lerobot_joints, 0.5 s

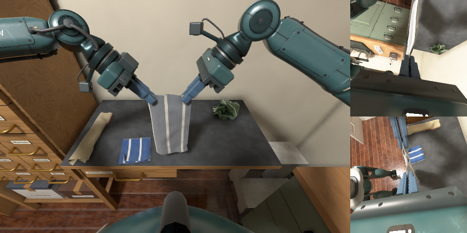R joints 86 37 -64 105 107 -79 -21, 428 -29 1164, -1 60 -80, 100 1 -1, 4. L joints 117 48 -107 106 -42 55 -45, 429 65 1161, -3 -68 -73, 100 -3 -2, 3. Torso joints 444. Base. Head 0 42. Camera 113 0 1379, 74 0 -67, 0 -100 0
{"right_j1.pos": 86.2, "right_j2.pos": 36.9, "right_j3.pos": -64.4, "right_j4.pos": 104.8, "right_j5.pos": 107.2, "right_j6.pos": -79.3, "right_j7.pos": -21.1, "right_grip.pos": 3, "left_j1.pos": 116.9, "left_j2.pos": 47.5, "left_j3.pos": -107.0, "left_j4.pos": 106.4, "left_j5.pos": -42.0, "left_j6.pos": 55.4, "left_j7.pos": -45.1, "left_grip.pos": 3, "t1.pos": 444.3, "forward.pos": 0.0, "left.pos": 0.0, "turn_left.pos": 0.0, "pan.pos": 0.1, "tilt.pos": 42.1}

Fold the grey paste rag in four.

{"right_j1.pos": 84.5, "right_j2.pos": 37.4, "right_j3.pos": -63.4, "right_j4.pos": 106.8, "right_j5.pos": 107.1, "right_j6.pos": -76.3, "right_j7.pos": -20.4, "right_grip.pos": 5, "left_j1.pos": 120.5, "left_j2.pos": 49.0, "left_j3.pos": -108.3, "left_j4.pos": 109.4, "left_j5.pos": -44.8, "left_j6.pos": 56.4, "left_j7.pos": -40.8, "left_grip.pos": 4, "t1.pos": 444.3, "forward.pos": -0.1, "left.pos": 0.0, "turn_left.pos": 0.0, "pan.pos": 0.0, "tilt.pos": 42.1}
